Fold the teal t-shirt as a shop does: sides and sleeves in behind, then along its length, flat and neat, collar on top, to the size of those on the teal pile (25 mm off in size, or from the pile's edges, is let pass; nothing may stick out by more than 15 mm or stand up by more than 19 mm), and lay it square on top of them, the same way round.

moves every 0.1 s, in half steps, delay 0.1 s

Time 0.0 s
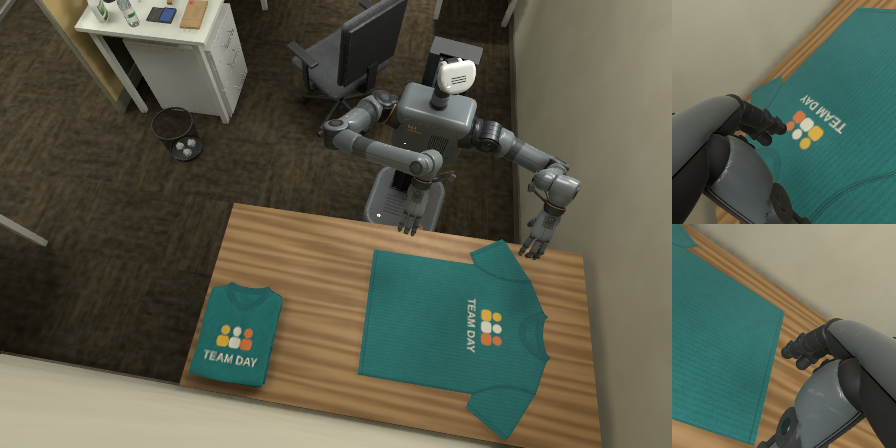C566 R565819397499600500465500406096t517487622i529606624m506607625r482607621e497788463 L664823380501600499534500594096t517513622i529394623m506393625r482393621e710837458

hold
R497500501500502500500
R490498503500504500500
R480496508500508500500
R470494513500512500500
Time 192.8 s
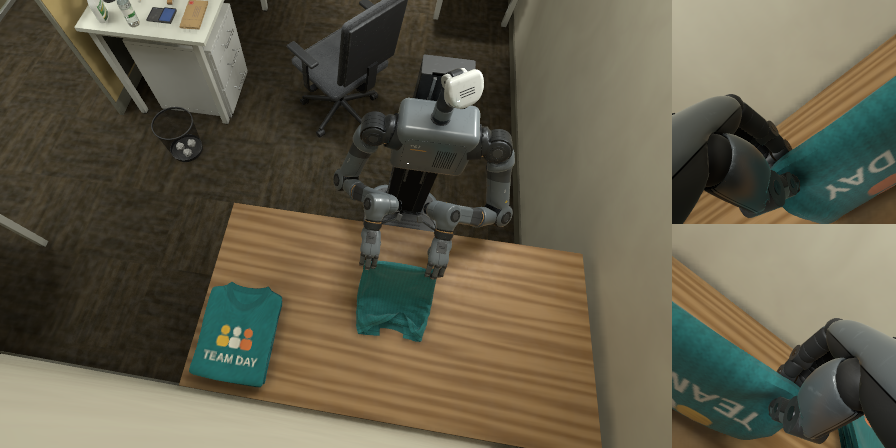C566 R529845365495595469484468407003t517540622i525559624m506560625r487553621e507866464 L582845356495595468516532593004t518460622i525439625m506441625r487447621e657859421

hold
hold
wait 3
R500496500 L501496498
R499492497 L499490497498500499500
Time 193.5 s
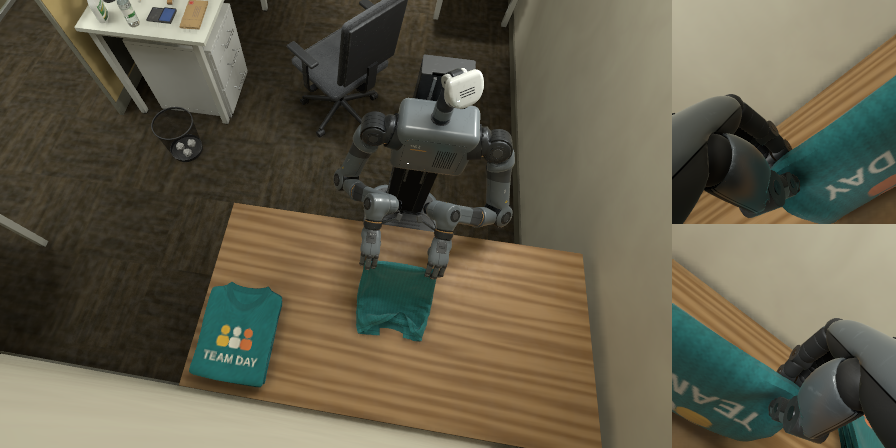C566 R529845365495595468484468407003t517540622i525559624m506560625r487553621e507866464 L582845356495595468516532593004t518460622i525439625m506441625r487447621e657859421

R498484495497500501500 L498482493
R499476491 L499476491497500501500
R498468489497500501500 L500470489496500501500
R498462487496500501500 L498462487496500501500
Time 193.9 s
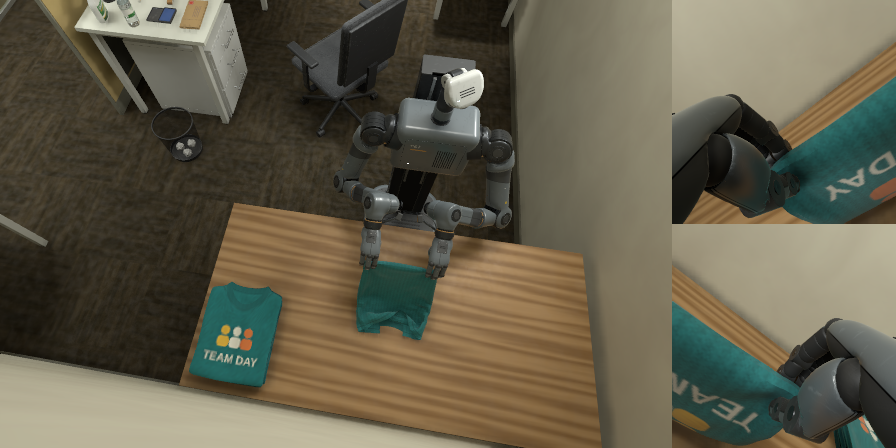C566 R528841363494594467484466407003t517540622i525559624m506560625r487553621e507865461 L582841354495594467516534593004t518460622i525439625m506441625r487447621e656858419

R498458487496500501500 L497458484496500501500
R496456486495500502500 L496458486495500502500
R496456486495500502500 L498456487493500502500
R498456487496498501500 L498456487494500500500
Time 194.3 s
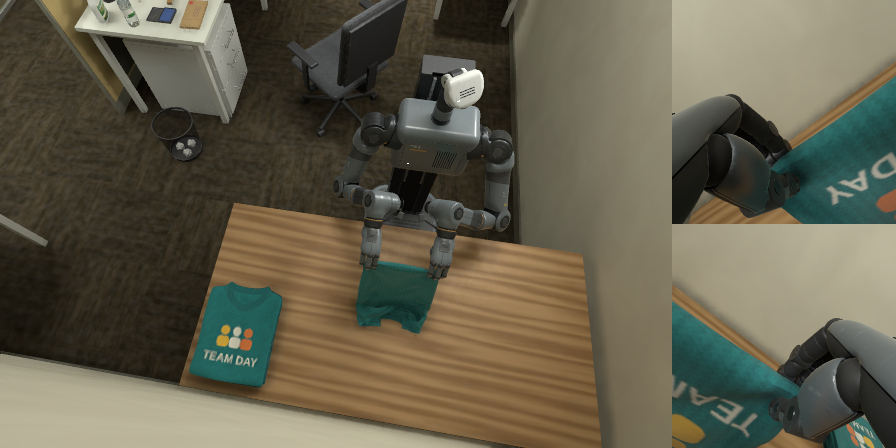C566 R528832360493593464484463408003t517540622i525559625m506560625r487553621e507863454 L581832351494593463515537592004t518460622i525439625m506441625r487447621e653855414

R498456487494498500500 L498456489494500500500
R498456489493500502500 L498456489e493478472
R498456489495500502500 L500456489495500502500e492478474
R500456489496500501500t504527487 L500456489493500502500
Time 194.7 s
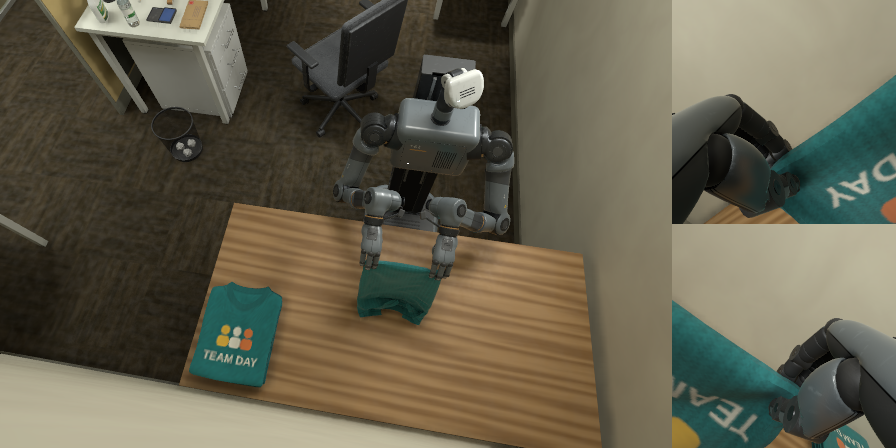C566 R527822357493591460485459410003t517540622i525559625m506560625r487553621e507860446 L580822348494591460515541590004t518460622i525439626m506441625r487447621e650851409

R499456491494500500500 L500456489494500500500
R498454493493500502500 L499456491494500500500
R498456493493500502500 L498456493493500502500
R499456491 L499456491493500502500
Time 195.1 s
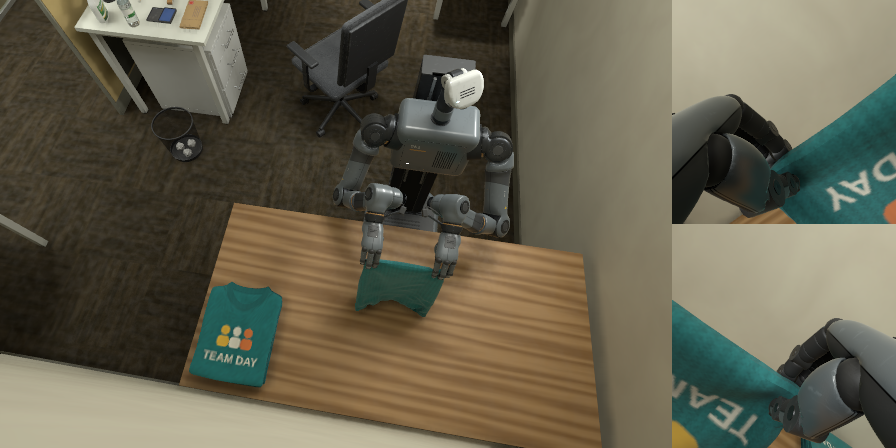C566 R527812355492589456485455412003t517540622i525559625m506560625r487553621e507856439 L580813346493589456515545588004t518460622i525439626m506441625r487447621e647847404

R499454491496500501500 L499456491
R498454493493500502500 L498456493496500501500
R498456493493500502500 L498456493493500502500
R498456495494500500500 L498454493491500501500
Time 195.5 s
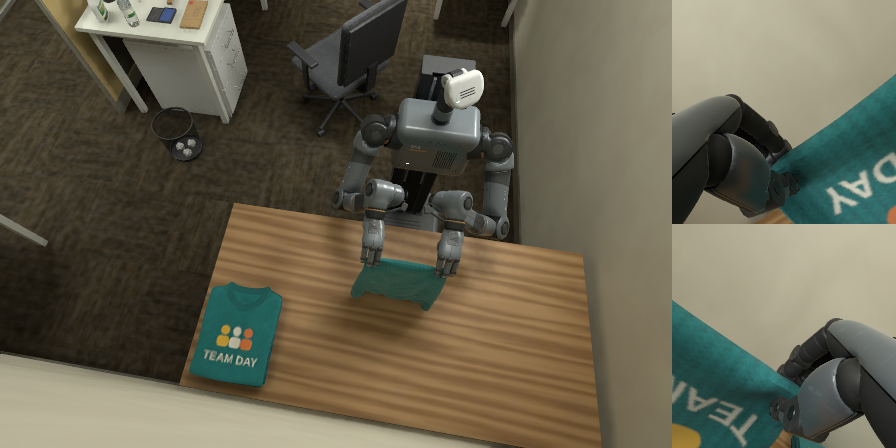C566 R527803353491587452486452414003t517540622i525559625m506560625r487553621e507851432 L580803344492588452514548586004t518460622i525439626m506441625r487447621e644842400

R499454496494500500500 L500454494493500502500
R500454494493500502500 L499456496493500502500
R500456494493500502500m500487494 L499456496494500500500
R499458496494500500500 L499458496494500500500e495472483
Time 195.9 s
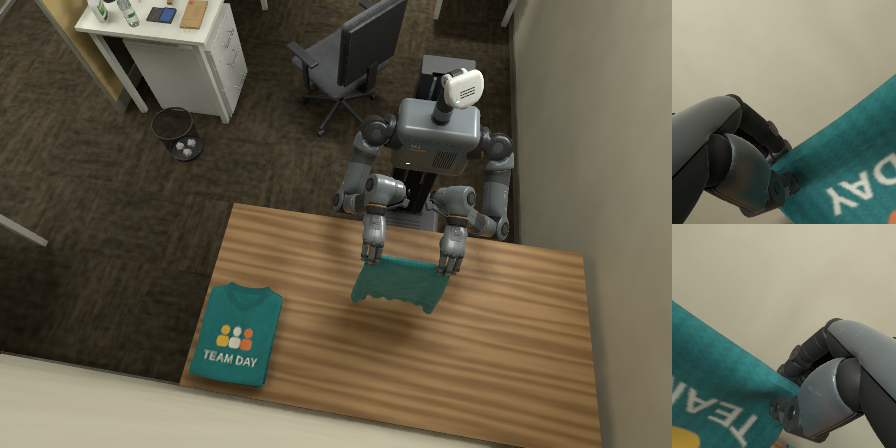C566 R526793351491585448486448416003t517540622i525559625m506560625r487553621e507846426 L580793342491585448514553584003t518460622i525439626m506441625r487447621e642837396

R499462497496500501500 L499462497495500502500e496476486
R498470499496500501500 L501470498496500501500
R500480500 L501480498m500512495
R500488500497500501500 L500488500497500501500
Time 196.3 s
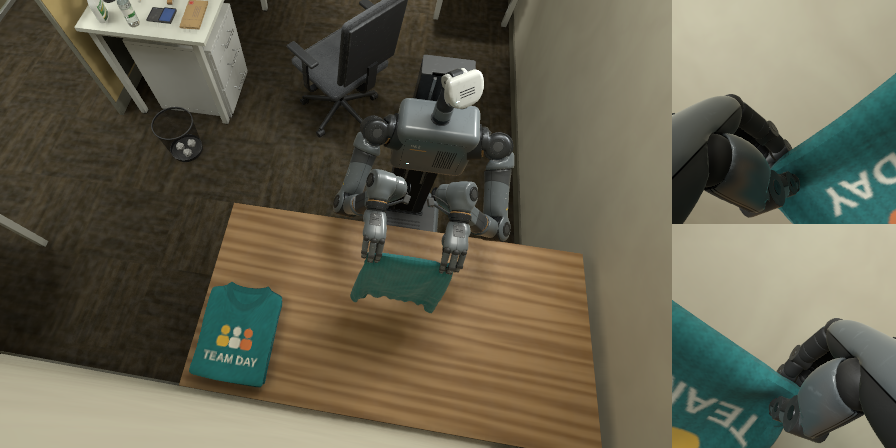C566 R526786351491583445486445418003t517540622i525559625m506560625r487553621e507841422 L579786341491583445514556582003t518459622i525439626m506441625r487447621e640832393

R500494500
hold
hold
hold
hold
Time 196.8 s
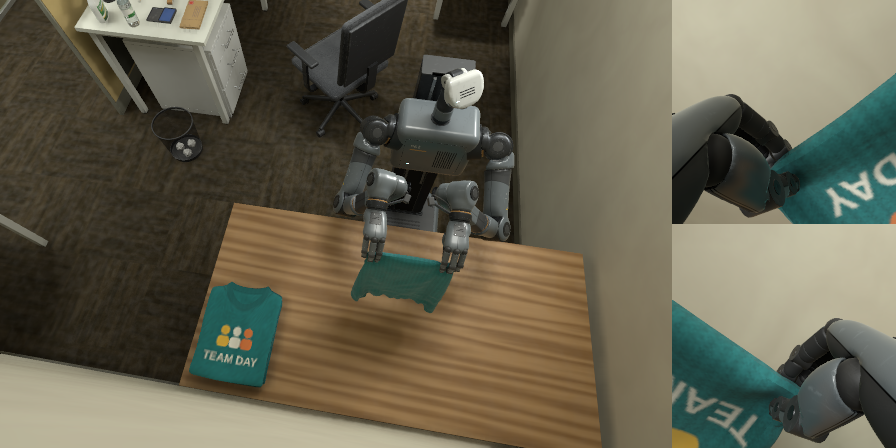C566 R526785350490583445486444418003t517541622i525559625m506560625r487553621e507840421 L579785341491583445514556582003t518459622i525439626m506441625r487447621e640831392

hold
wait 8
B500500499
hold
B500500498
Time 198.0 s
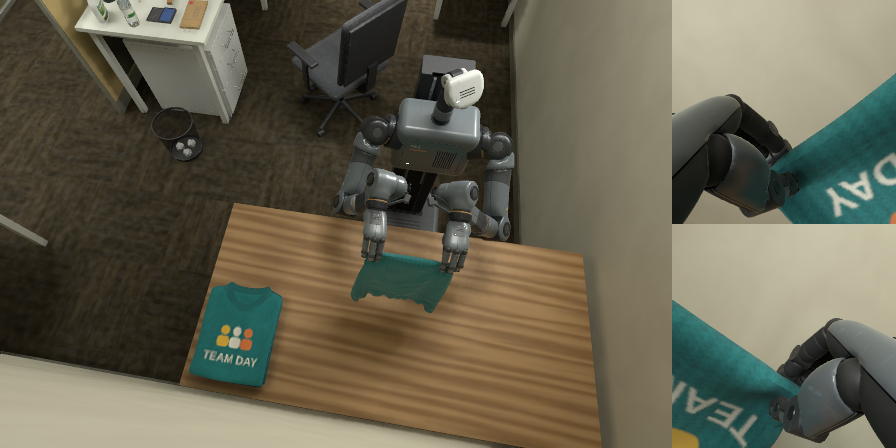C566 R526785350490583445486444418003t517541622i525559625m506560625r487553621e507840421 L579785341491583445514556582003t518459622i525439626m506441625r487447621e640831392

B500500497
B500500496
L500498500 B500500495
B500500494
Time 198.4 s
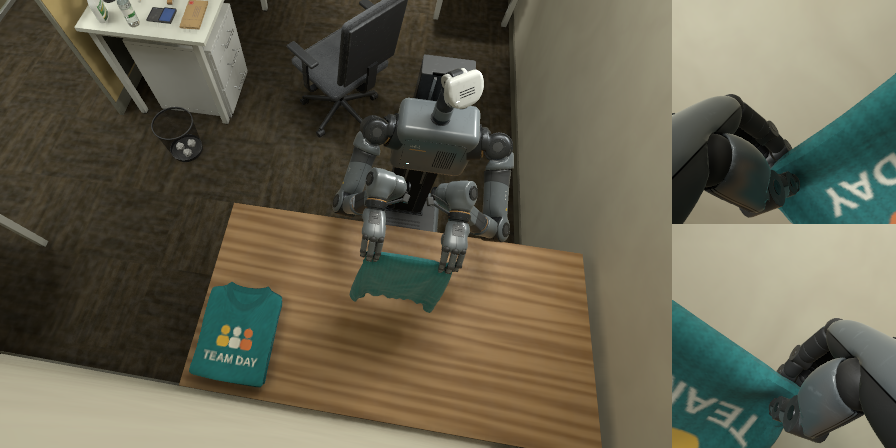C566 R525785351490583445486444418003t517541622i525559625m506560625r487553621e507840422 L578785341490583445514556581003t518459622i525439626m506441625r487447621e639831392

B500500494
B500500494
B500500494
B500500493
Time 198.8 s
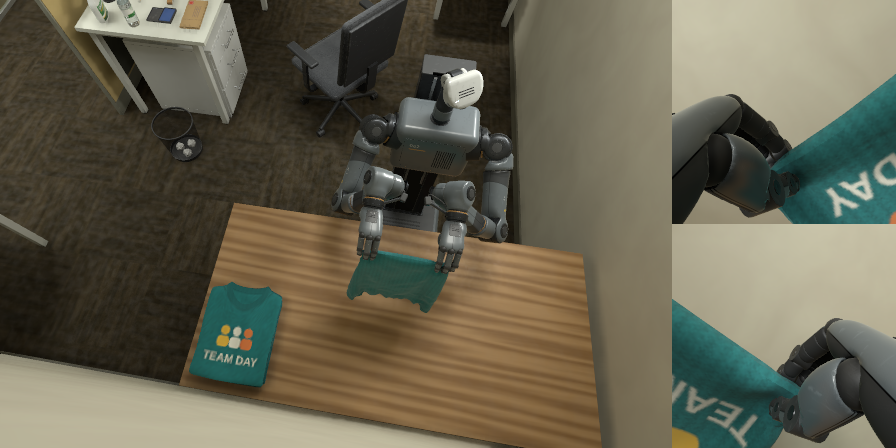C566 R522785352489583445484444419003t517541622i525559625m506560625r487553621e506840423 L575785342489583445516556581003t518459622i525439626m506441625r487447621e638831391

B500500492
B500500492
B500500491
B500500491
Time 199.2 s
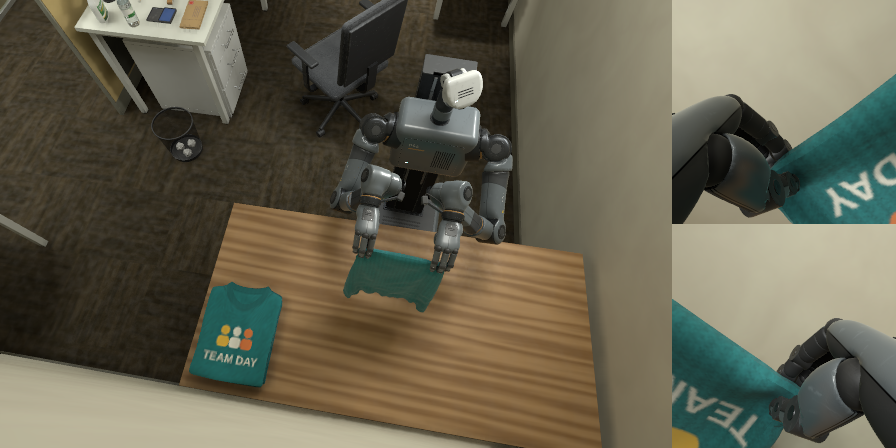C566 R519785354488583445482444419003t517541622i525559625m506560625r487553621e504840425 L572785342488583445518556581003t518459622i525439626m506441625r487447621e635831390

B500500490
B500500489
B500500488
B500500488
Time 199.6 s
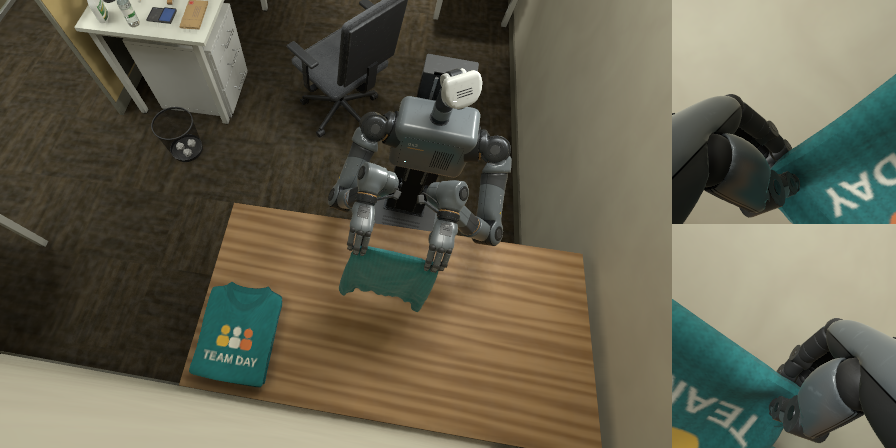C566 R515785356486583446480444420003t517541622i525559625m506560625r487553621e502840428 L568785343486583445520556580003t518459622i525439626m506441625r487447621e633831389

B500500488
B500500487
B500500487
B500500486
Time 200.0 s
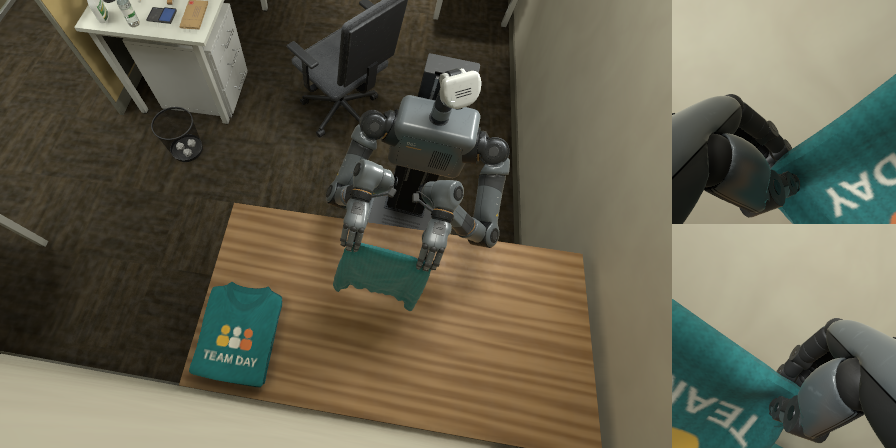C566 R510785359484583446477444420003t517541622i525559625m506560625r487553621e500840431 L562785343484583446523556579003t518459622i525439626m506441625r487447621e629831387

B500500485
B500500485
B500500485
B500500484
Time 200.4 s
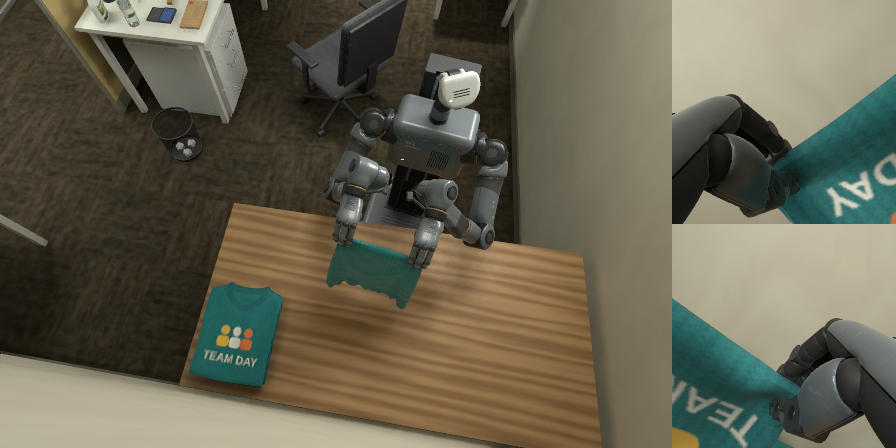C566 R505785363482583447473444422003t517541622i525559625m506560625r487553621e498840435 L556785345482583447527556578003t518459622i525439626m506441625r487447621e624831386

B500500483
B500500483
B500500483
B500500482
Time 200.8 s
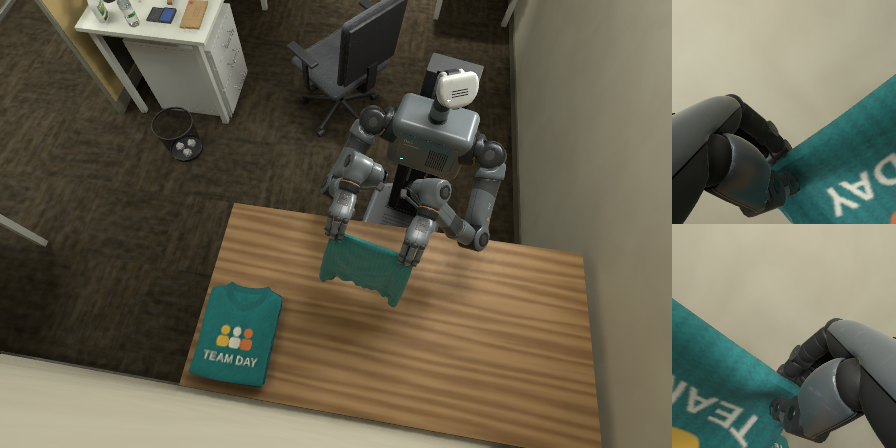C566 R498785367479583448469444423003t517541622i525559625m506560625r487553621e495840440 L549785347479583448531556577003t518459622i525439626m506441625r487447621e619831384

B500500481
B500500481
B500500481
B500500481
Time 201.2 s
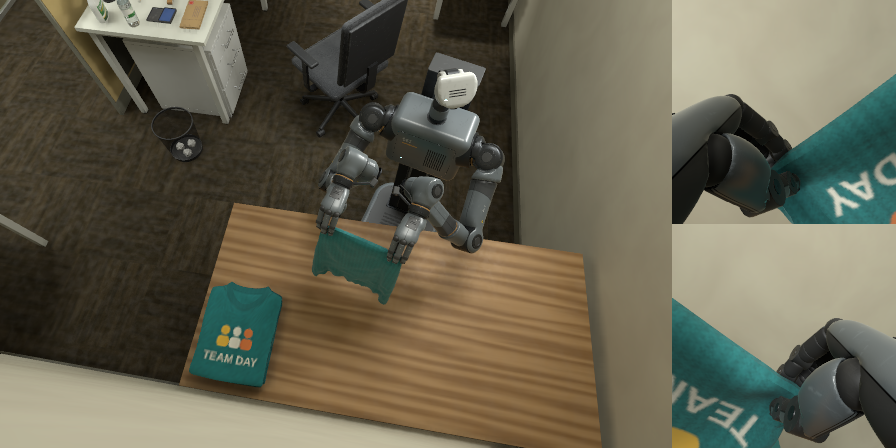C566 R492785373476583449465444425003t516541622i525559625m506560625r487553621e493840445 L541785349476583449535556575003t518459622i525439626m506441625r487447621e613831383

B500500480
B500500479
B500500479
L499500502 B500500479
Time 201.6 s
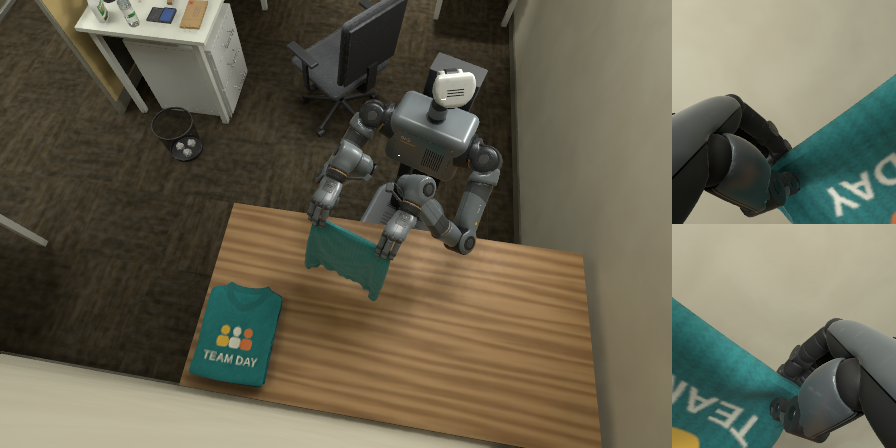C566 R485785379473583451461444427003t516541622i525559625m506560625r487553621e491840451 L532785353473583451539556573003t518459622i525439626m506441625r487447621e607831381

B500500479
B500500478
B500500478
Lr500501500 B500500477
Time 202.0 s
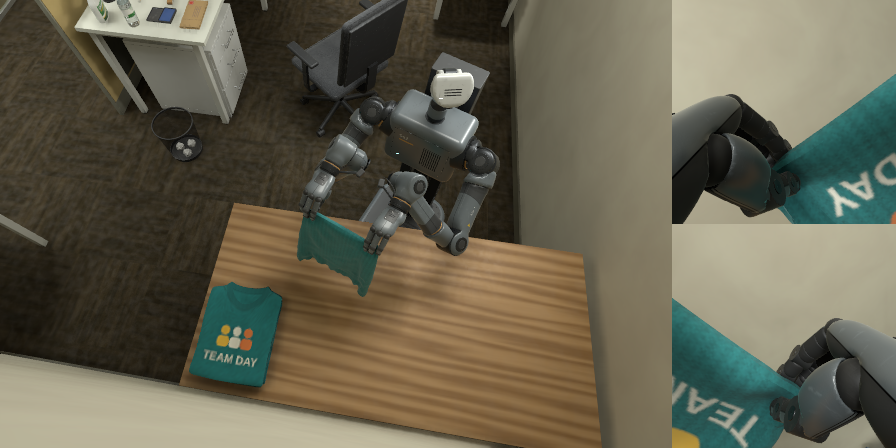C566 R478785386470583453456444430003t516541622i525559625m506560625r487553621e488840457 L524785357470583452544556570003t518459622i525439626m506441625r487447621e600831381

B500500477
B500500477
B500500477
B500500476
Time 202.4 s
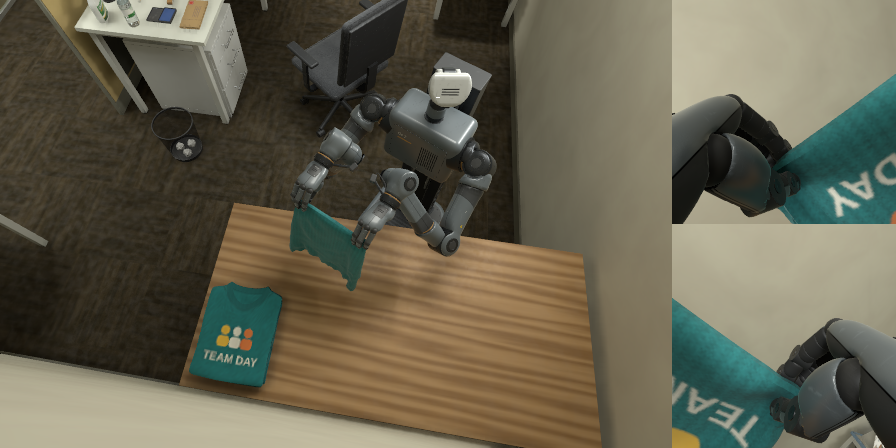C566 R471785394467583455451444433003t516541622i525559625m506560625r487553621e487840465 L515785362467583455549556567003t519459622i525439626m506441625r487448621e593831380

B500500476
B500500476
B500500476
Rt505527487 B500500475
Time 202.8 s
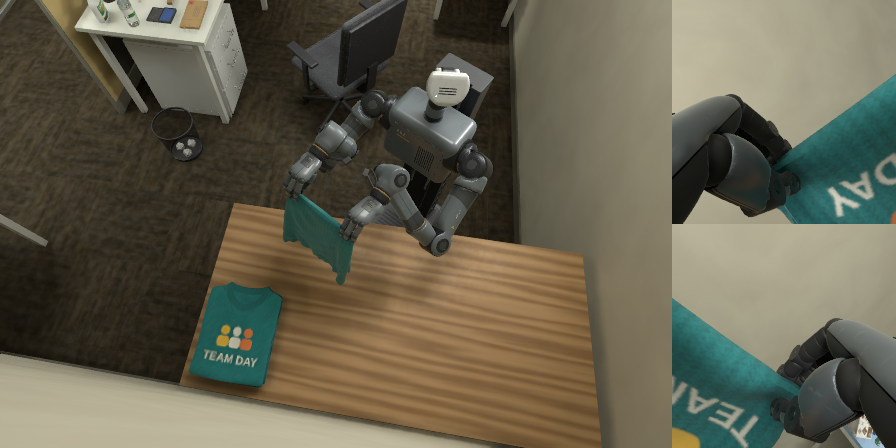C566 R465785403463583458446444437003t516541622i525559625m506560625r487553621e485840472 L506785368463583457554556563003t519459622i525439626m506441625r487448621e585831380

B500500475
B500500476
B500500475
B500500475
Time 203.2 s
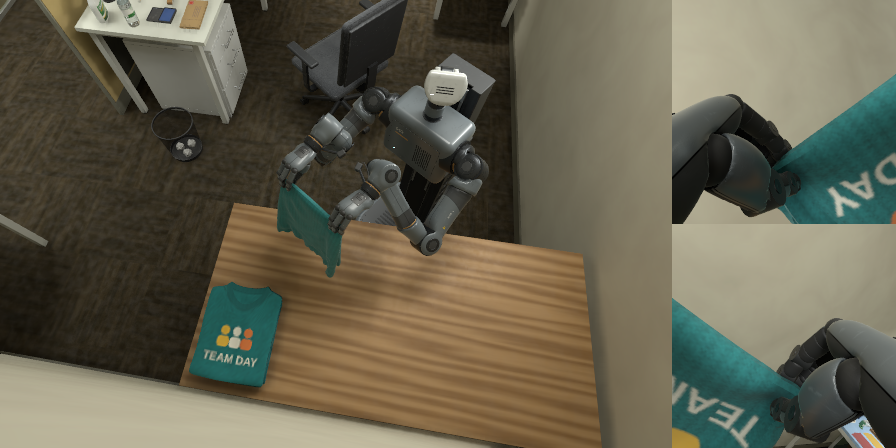C566 R459785412460583461442444441003t516541622i525559625m506560625r487553622e485840480 L497785374460583460558556559003t519459622i525439626m506441625r487448621e577831381

B500500475
B500500475
B500500474
B500500474
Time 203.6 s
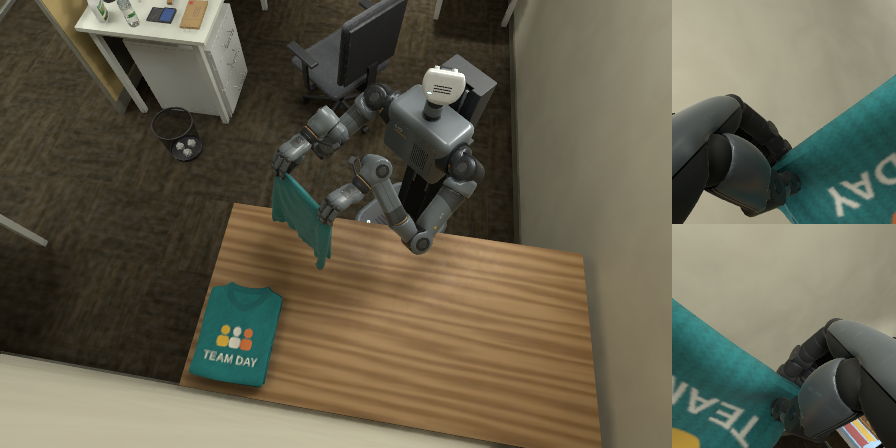C566 R454785423457583464437444446003t516541622i525559625m506560625r487553622e484840488 L489785382457583463562556554003t519459622i525439626m506441625r487448621e569831382

B500500474
B500500475
B500500475
B500500475
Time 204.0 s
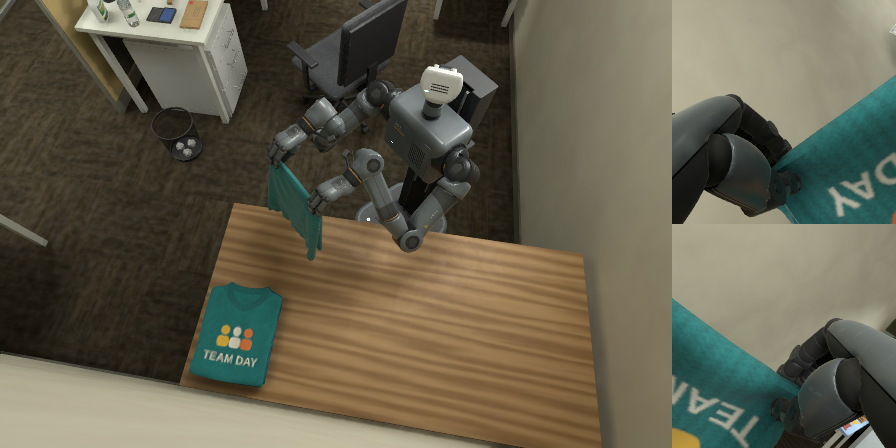C566 R449785433455583467433444451003t516541622i525559625m506560625r487553622e485840496 L481785390455583467566556549003t519459622i525439626m506441625r487448621e561831384

B500500474
B500500474
B500500474
B500500474
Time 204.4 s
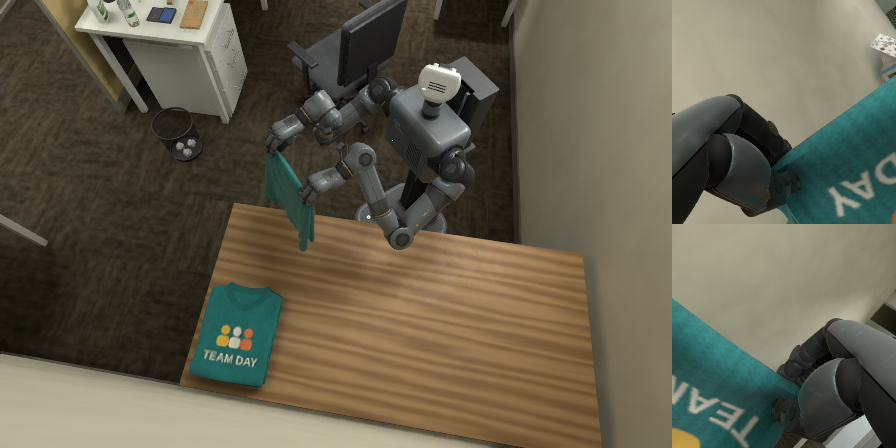C566 R445785445452583471430444456003t515541622i525559625m506560625r487553622e486840504 L473785399452583470570556544003t519459622i525439626m506441625r487448621e553831387

B500500474
B500500475
B500500475
B500500475
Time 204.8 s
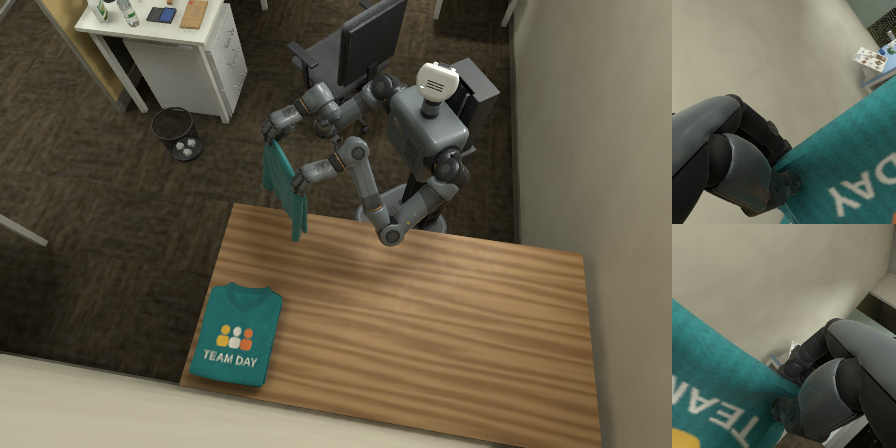C566 R442785456450583475427444462003t515541622i525559625m506560625r487553622e487840513 L467785408450583474573556538003t519459622i525439626m506441625r487448621e545831390

B500500475
B500500475
B500500475
B500500475
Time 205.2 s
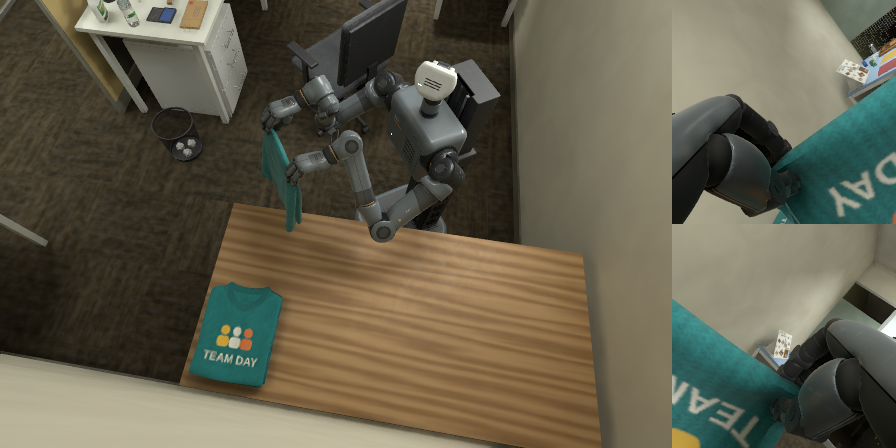C566 R440785467448583478424444467003t515541622i525559625m506560625r487553622e490840520 L461785418448583478576556532003t519459622i525439626m506442625r487448621e538831393

B500500476
B500500476
B500500476
B500500476
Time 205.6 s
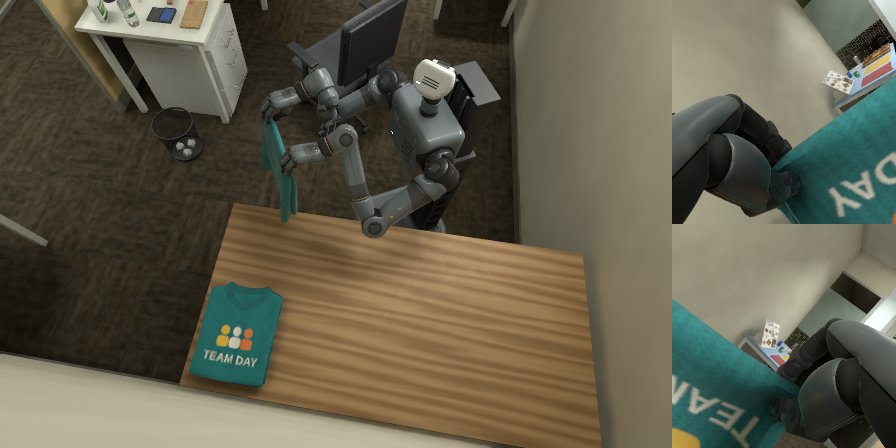C566 R439785478447583482422444473003t515541622i525559625m506560625r487553622e492840528 L457785427447583482578556527003t519459622i525439626m506442625r487448621e531831398

B500500477
B500500477
B500500477
B500500477
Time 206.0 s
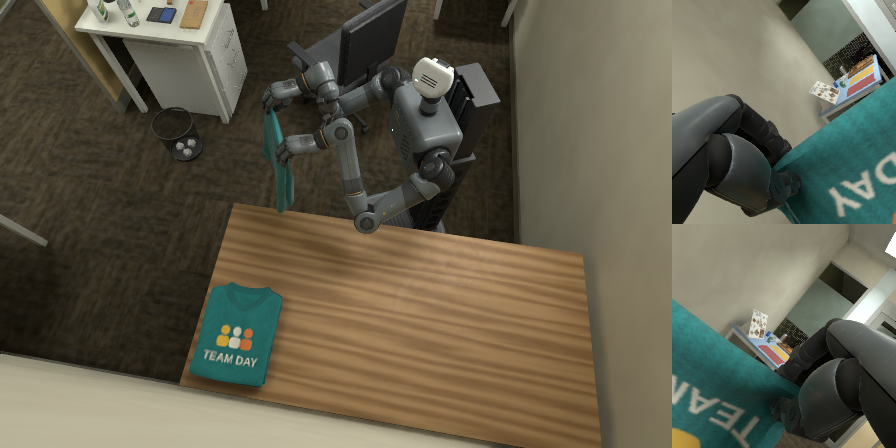C566 R439785489446583486420444479003t515541622i525559625m506560625r487553622e496840534 L453785437445583486580556521003t519459622i525439626m506442625r487448621e525831402

B500500478
B500500478
B500500478
B500500479
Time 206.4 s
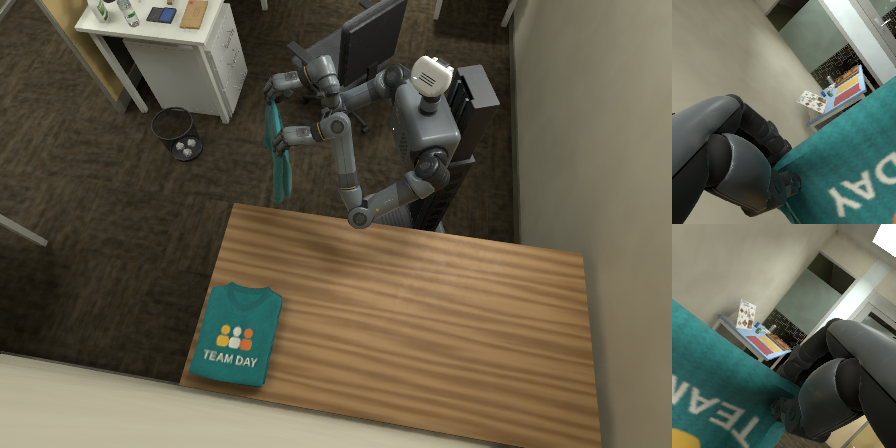C566 R440785499445583490419444484003t515541622i525559625m506560625r487553622e499840541 L450785446445583490581556516003t519459622i525439626m506442625r487448621e519831407

B500500479
B500500480
B500500480
B500500480
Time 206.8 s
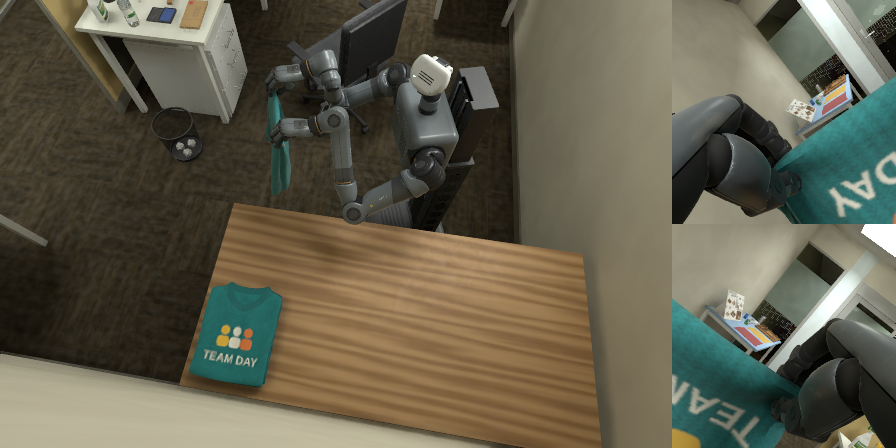C566 R441785509444583493418444489003t515541622i525559625m506560625r487553622e503840546 L447785455444583493582556511003t520459622i525439626m506442625r487448621e514831411

B500500480
B500500481
L501498498 B500500482
B500500482
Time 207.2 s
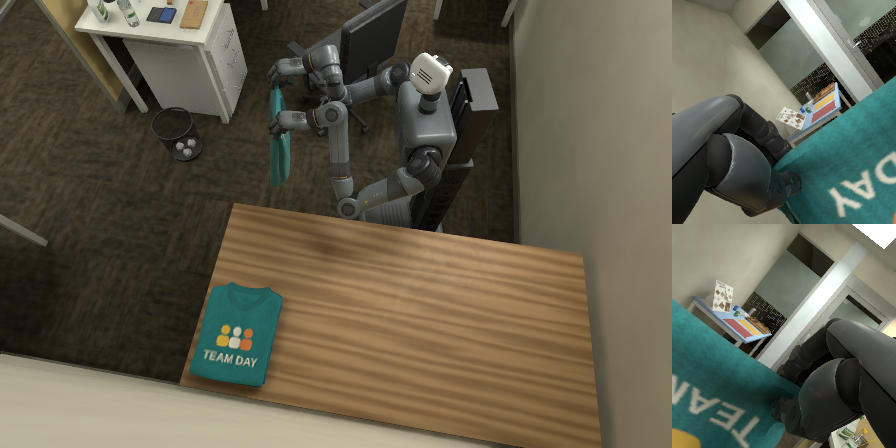C566 R442785518444583497417444494003t515541622i525559625m506560625r487553622e506840552 L446785464444583496582556506003t520459622i525439626m506442625r487448621e510831416

B500500482
B500500483
B500500483
B500500484
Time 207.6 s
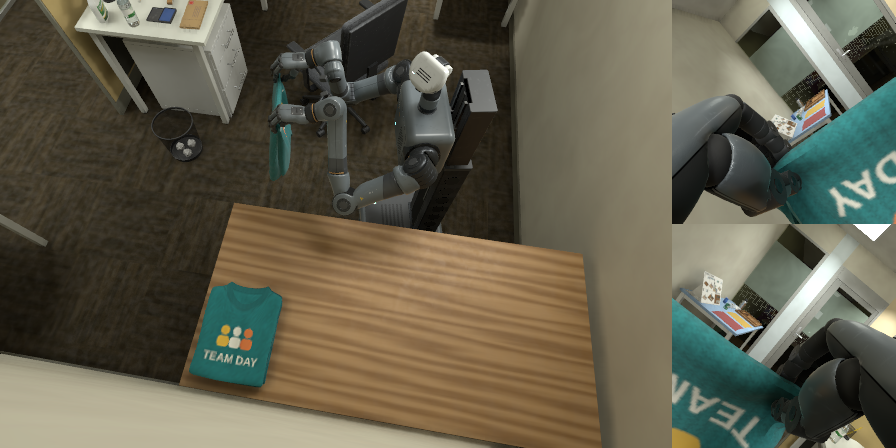C566 R444785525444583500417444499003t515541622i525559625m506560625r487553622e510840556 L445785471444583499583556501003t520459622i525439626m506442625r487448621e506831420

B500500484
B500500485
B500500485
B500500486
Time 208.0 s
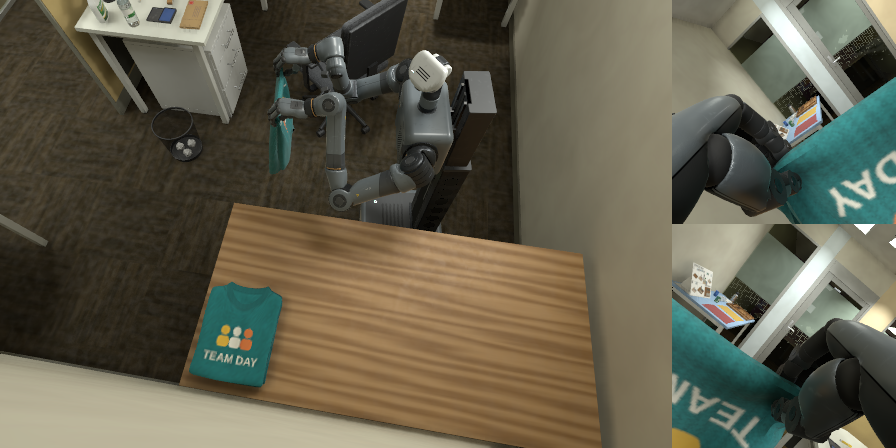C566 R446785532444583502417444503003t515541622i525559625m506560626r487553622e513840560 L444785478444583502583556497003t520459622i525439626m506442625r487448621e503831424

B500500487
B500500487
B500500487
B500500488
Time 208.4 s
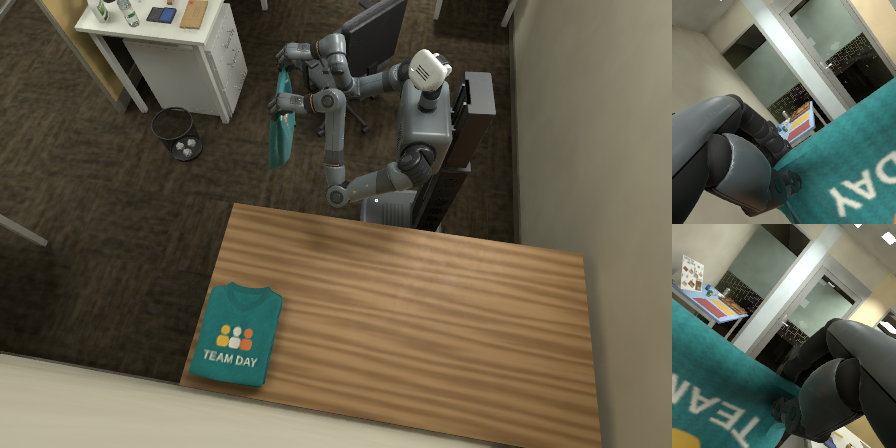C566 R448785538444583505417444506003t515541622i525559625m506560626r487553622e516840563 L444785484444583504582556494003t520459622i525439626m506442625r487448621e501831428

B500500489
B500500489
B500500489
B500500490
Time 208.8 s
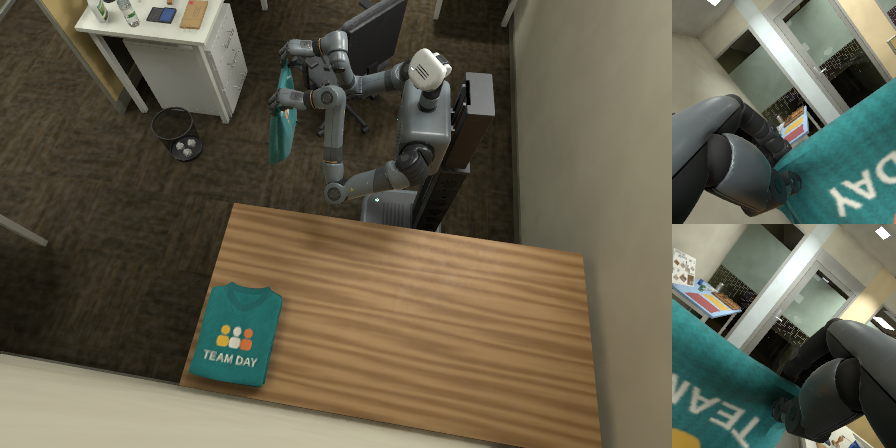C566 R450785543444583506418444509003t515541622i525559625m506560626r487553622e519840565 L444785489444583506582556491003t520459622i525439626m506442625r487448621e499831431

B500500491
B500500492
B500500492
B500500493
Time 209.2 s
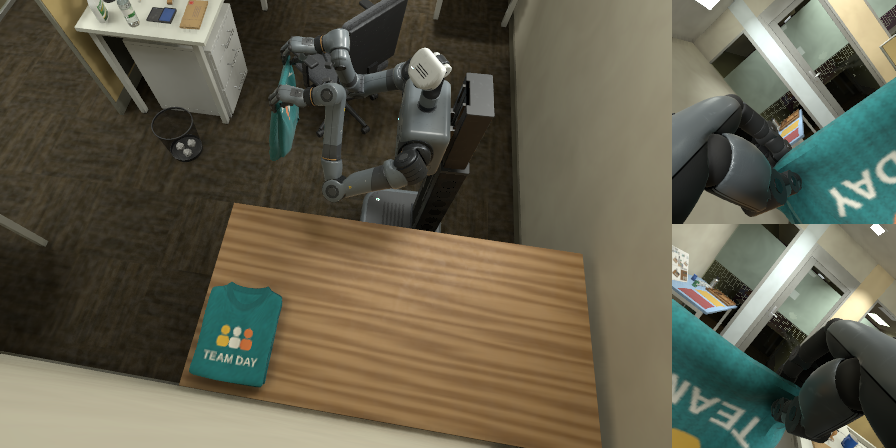C566 R451785547445583508418444511003t514541622i525559625m506560626r487553622e521840567 L444785493444583508582556489003t520459622i525439626m506442625r487448621e497831434

B500500493
B500500494
B500500494
B500500495
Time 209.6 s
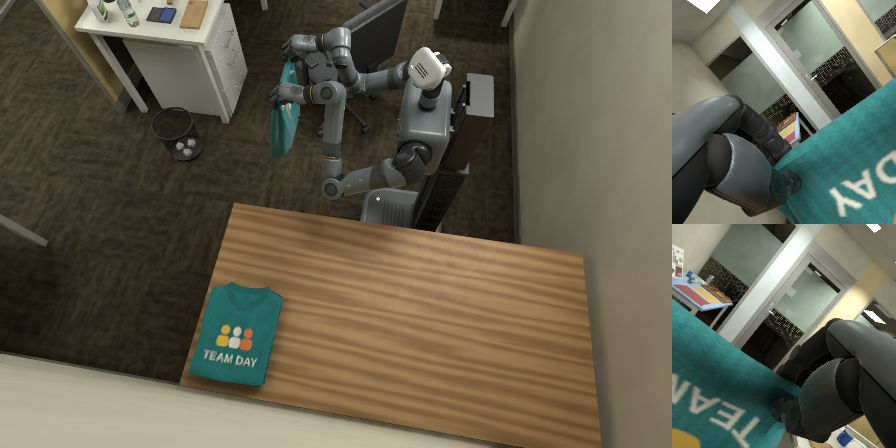C566 R453785549445583509418444513003t514541622i525559625m506560626r487554622e523840569 L444785496444583509582556487003t520459622i525439626m506442625r487448621e496831436

B500500496
B500500497
B500500497
hold
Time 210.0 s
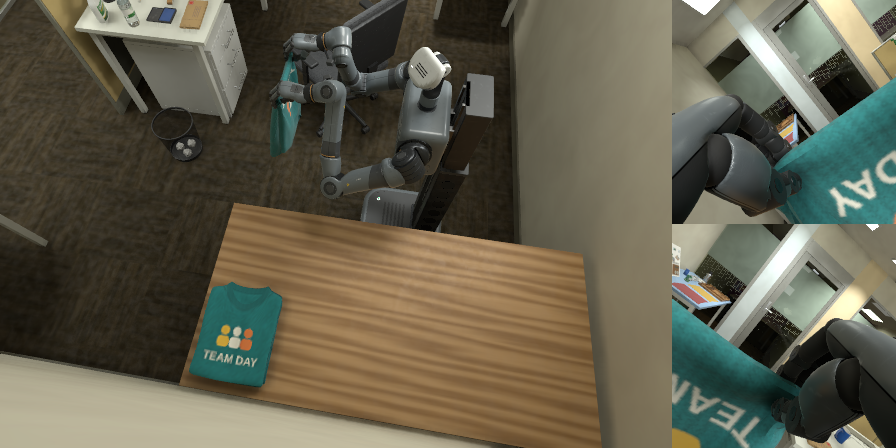C566 R453785551445583510418444514003t514541622i525559625m506560626r487554622e524840569 L444785498444583509581556486003t520459622i525439626m506442625r487448621e495831437

B500500498
hold
hold
hold
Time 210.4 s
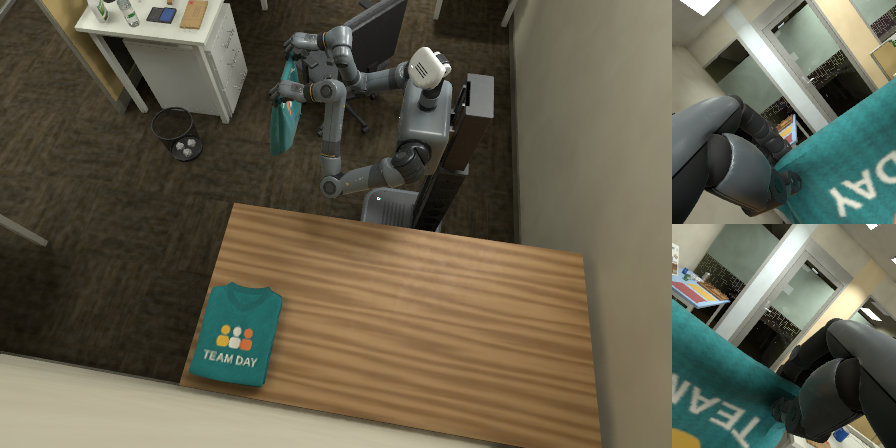C566 R454785552445583510418444514003t514541622i525559625m506560626r487554622e525840570 L444785498444583510581556486003t520459622i525439626m506442625r487448621e495831437

B501500501
hold
L500500500 B502500500
B503500500
B503500500
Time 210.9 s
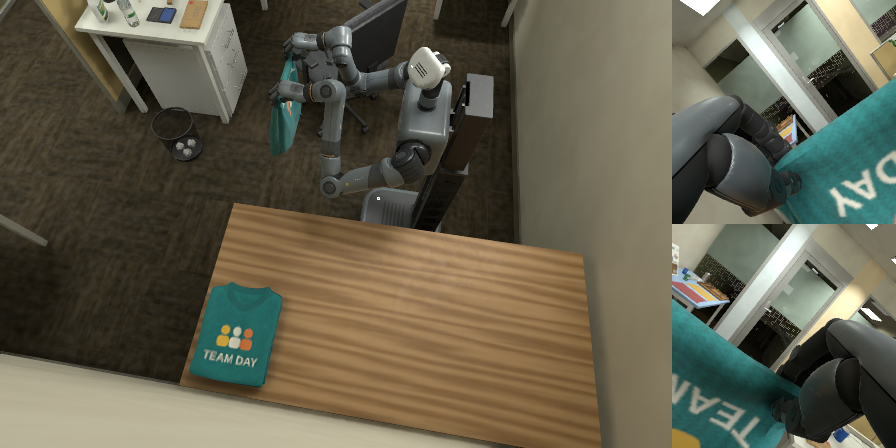C566 R453785552445583510418444514003t514541622i525559625m506560626r487554622e524840570 L444785498444583510581556486003t520459622i525439626m506442625r487448621e495831437

B503500500
B504500500
B505500500
B505500500
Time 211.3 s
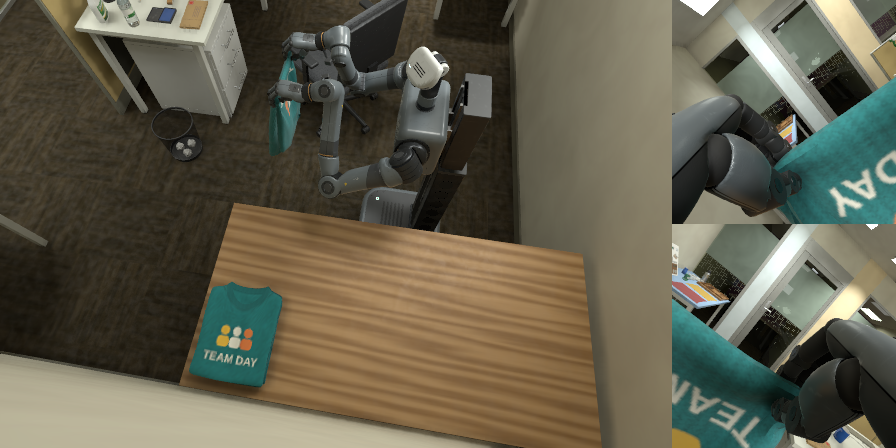C566 R452785552445583510418444514003t514541622i525559625m506560626r487554622e523840570 L442785499444583510581556486003t520459622i525439626m506442625r487448621e493831438

B506500500
Rr500498499 B506500500
B507500500
B507500500
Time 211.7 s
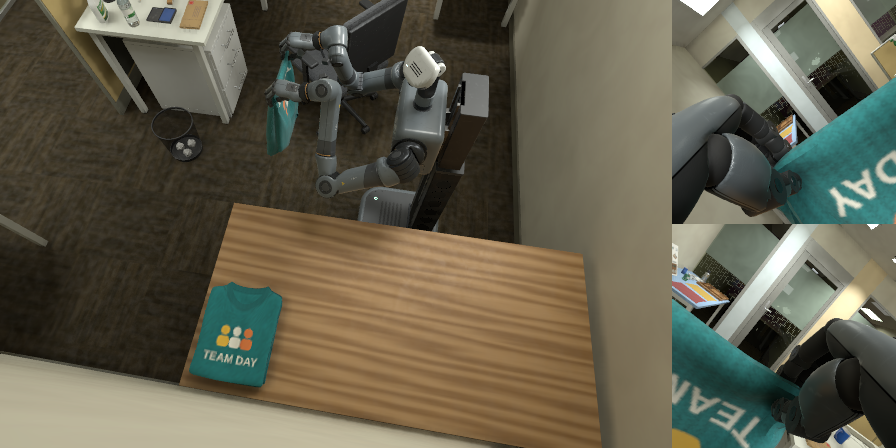C566 R449785552445583510418444514003t514541622i525559625m506560626r487553622e520840571 L440785499444583510581556486003t520459622i525439626m506442625r487448621e491831438

B508500500
B508500500
B508500500
B509500500
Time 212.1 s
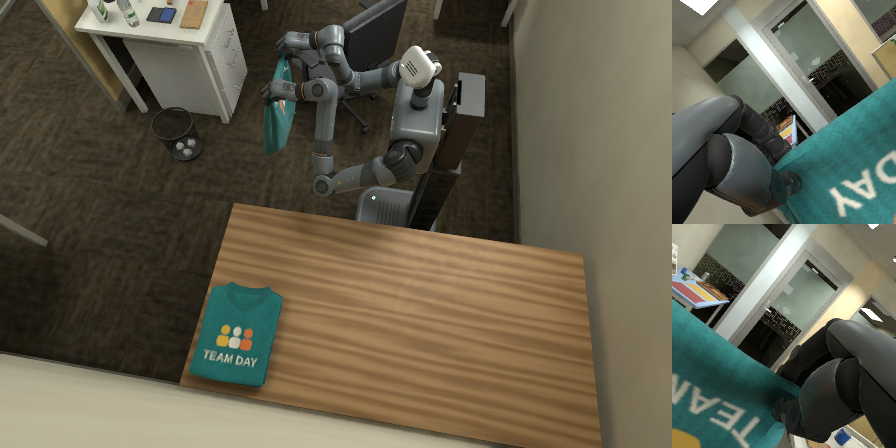C566 R446785553445583510418444514003t514541622i525559625m506560626r487553622e517840571 L436785500444583510581556486003t520459622i525439626m506442625r487448621e487831439

B510500500
B510500500
B510500500
B511500500
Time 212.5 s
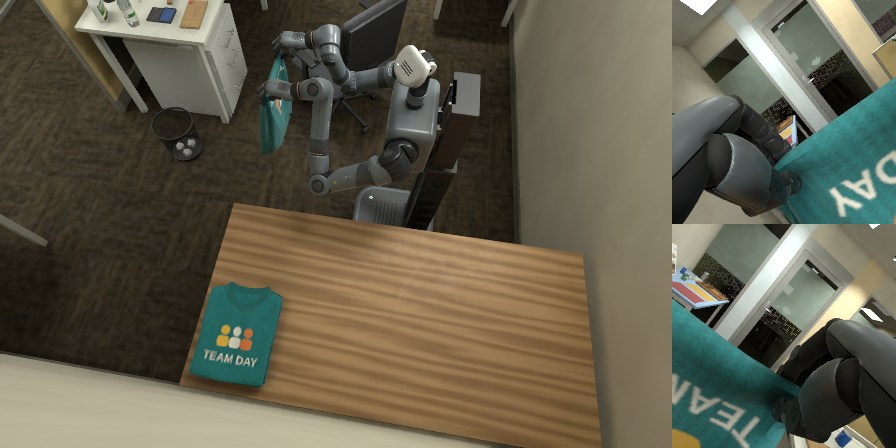C566 R442785554445583510418444514003t514541622i525559625m506560626r487553622e513840572 L432785500445583510581556486003t520459622i525439626m506442625r487448621e483831439

B512500500
B512500500
B512500500
B512500500
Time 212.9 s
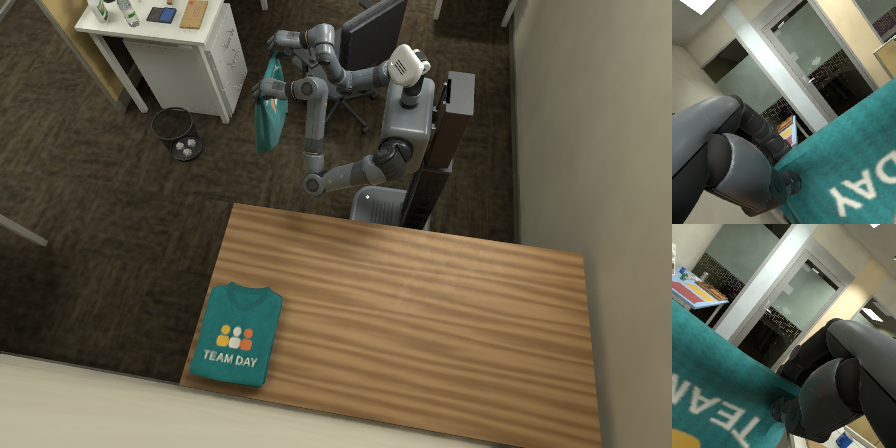C566 R437785554445583510418444514003t514541622i525559625m506560626r487553622e508840573 L428785501444583510581556486003t520459622i525439626m506442625r487448621e478831440

B513500500
B514500500
B514500500
B514500500
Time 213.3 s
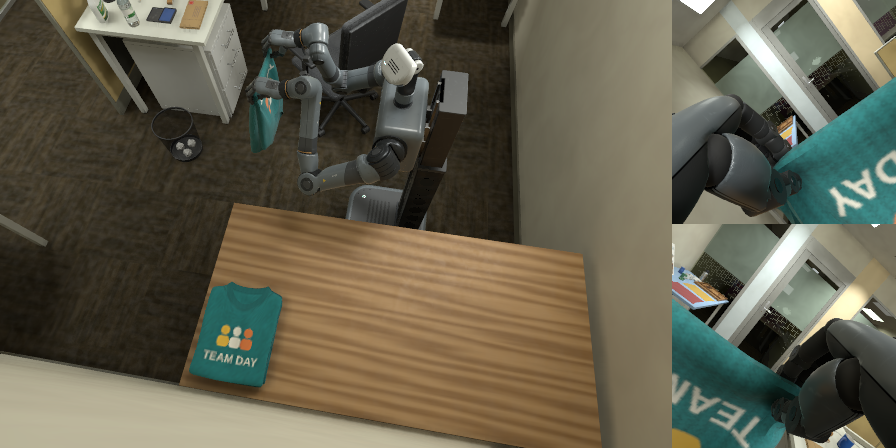C566 R432785555445583510418444514003t514541622i525559625m506560626r487553622e502840574 L422784502444583510581556486003t520459622i525439626m506442625r487448621e473831441

B514500500
B515500500
B515500500
B515500500
